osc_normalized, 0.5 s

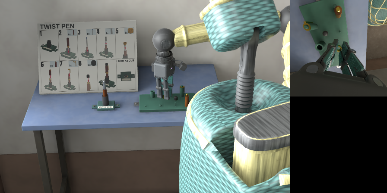R 658 -58 63, 0 1 -100, -62 78 1, 13. Camera -834 635 1049, 79 -32 -52, -40 -92 -3

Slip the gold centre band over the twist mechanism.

[0.270, 0.550, 0.325, -0.008, 0.001, -0.474, 1.00]
